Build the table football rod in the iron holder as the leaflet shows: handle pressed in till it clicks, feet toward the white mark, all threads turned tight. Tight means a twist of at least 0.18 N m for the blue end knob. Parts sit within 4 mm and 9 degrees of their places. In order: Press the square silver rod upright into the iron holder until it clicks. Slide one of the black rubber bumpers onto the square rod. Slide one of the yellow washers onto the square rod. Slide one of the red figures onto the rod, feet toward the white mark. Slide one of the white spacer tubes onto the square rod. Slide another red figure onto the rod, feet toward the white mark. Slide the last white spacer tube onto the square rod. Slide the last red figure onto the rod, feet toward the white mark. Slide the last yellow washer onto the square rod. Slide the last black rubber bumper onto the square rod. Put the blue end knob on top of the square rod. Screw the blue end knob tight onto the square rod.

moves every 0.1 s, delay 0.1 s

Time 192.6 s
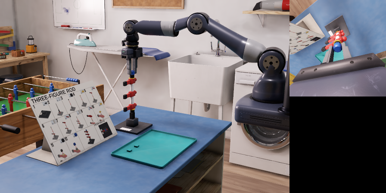C515 R484593709500600500567500574027e563527677

hold
hold
R501499500500523501490
R501500500500546501500
R501500500499555500500
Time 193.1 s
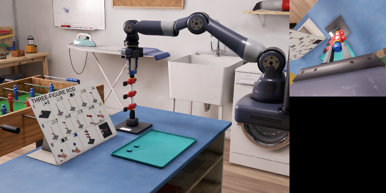C515 R484593709500600500582500557027e563527677

R501500500499556500500
R501500500499556501500
R501500500500555501500
R501500500500556501500
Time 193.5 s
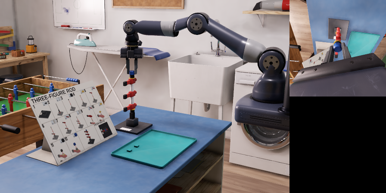C515 R484593709500600500597500477027e562527677

R502500500499556501500
R502500500499556501500
R502500500500555501500
R502500500500556500500
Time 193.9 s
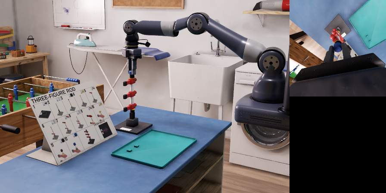C515 R484593709500600500548500412027e563527677

R502500500499556500500
R502500500499555500500
R502500500499555500500
R502500500499556500500
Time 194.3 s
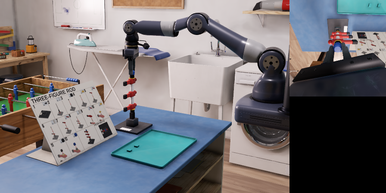C515 R484593709500600500467500406027e562527677

R502500499499556501500
R502500499499556501500
R502500499499556501500
R502500499499555501500
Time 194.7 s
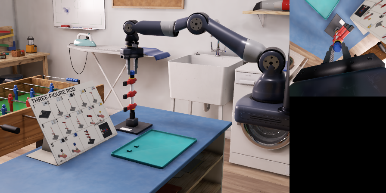C515 R484593709501600501408501461027e562527677

R501500499499556501500
R501500499499555501500
R501500499499555501500
R501500499499555502500
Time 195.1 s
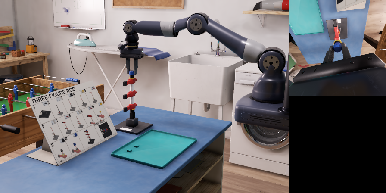C515 R484593709501600500410501543027e562527677

R501500499499556502500
R501500500500556501500
R501500500500551500500
R501500500500532500500
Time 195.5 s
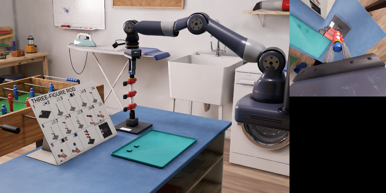C515 R484593709500600500471500596027e563527678

R501500500500511501500
hold
R501500500500500500500
hold
